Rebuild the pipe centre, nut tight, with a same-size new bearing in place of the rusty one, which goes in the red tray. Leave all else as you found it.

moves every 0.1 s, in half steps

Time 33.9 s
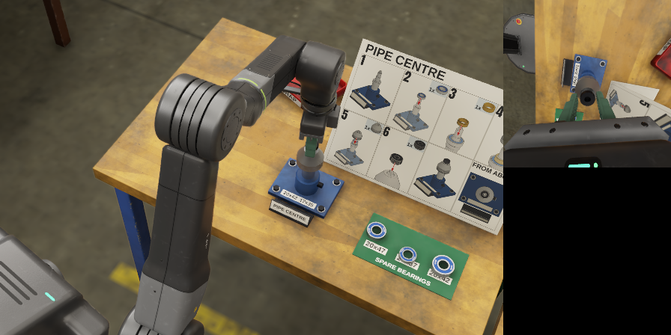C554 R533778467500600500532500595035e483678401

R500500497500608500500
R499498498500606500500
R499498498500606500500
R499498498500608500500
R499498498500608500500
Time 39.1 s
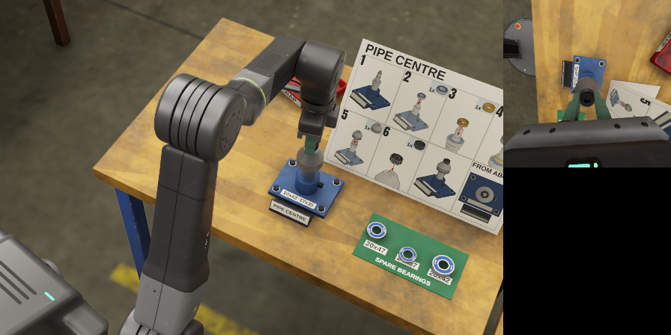C554 R532778467499600500517500599026e483678401

R502498496499392498500
R502496496502394499500
R502496496500394500500
R503496497500400500500
R503496497502436499500
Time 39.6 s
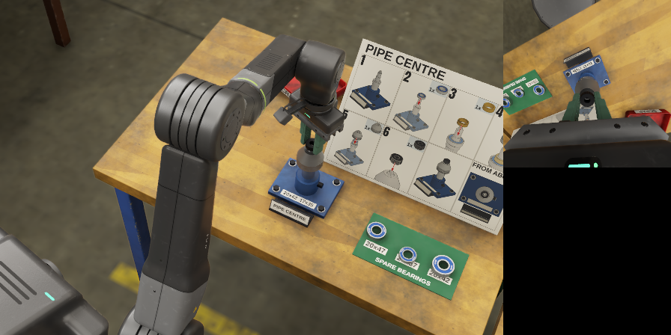C554 R533777467500600500427500568026e483678401

hold
hold
R502496499500500500500
hold
hold
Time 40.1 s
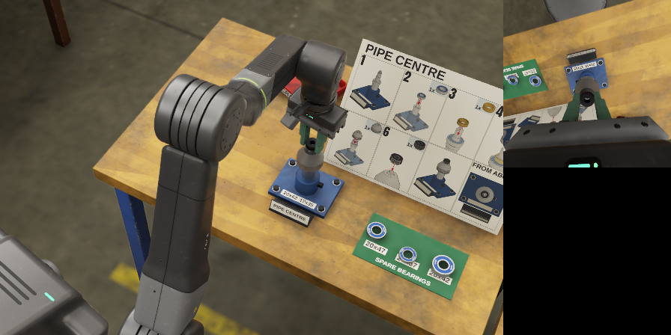C554 R533777467499600500420500560026e483678401

R500486497499516498500
R497476500499530498500
R478474502502536499500
R455478506502538499500
R429494511500538500500
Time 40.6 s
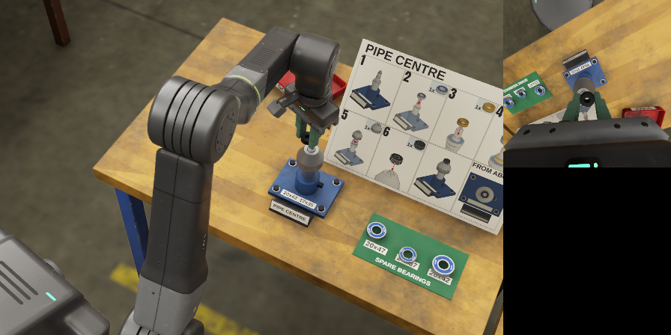C554 R528772468500600500437500578026e480676398

R407512516500536500500
R399526518500536500500
R399532518501536502500
R406544518501538502500
R412554515500538500500
